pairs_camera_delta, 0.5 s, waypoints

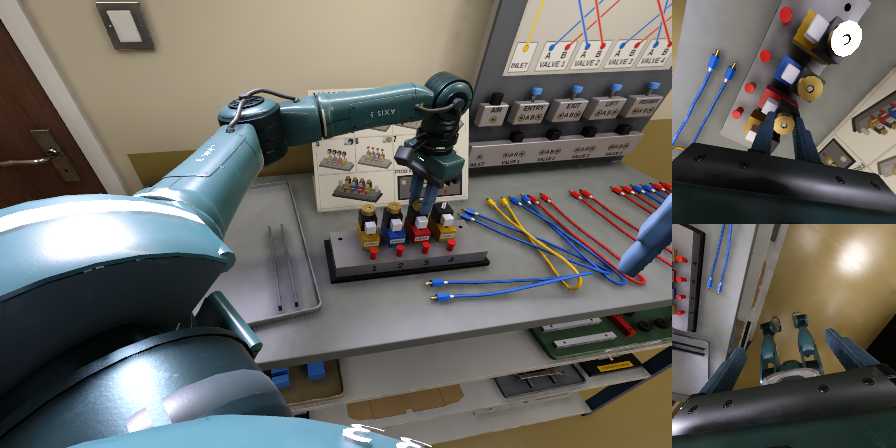R 264 52 176, 0 77 64, 70 46 -55, 110. L 172 -41 581, -1 77 64, -46 -57 68, 25. Base. Head 46 40. Camera 1359, 0 -77 -64

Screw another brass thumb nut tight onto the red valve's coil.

R: position x=+0 y=+0 z=+0 | L: position x=+1 y=+0 z=+1 rotation rx=-0.6 ry=+50.5 rz=+42.0 grip=-25 | base forward=+0 left=+0 turn_left=+0.0 | head pan=-0.1 tilt=+0.0
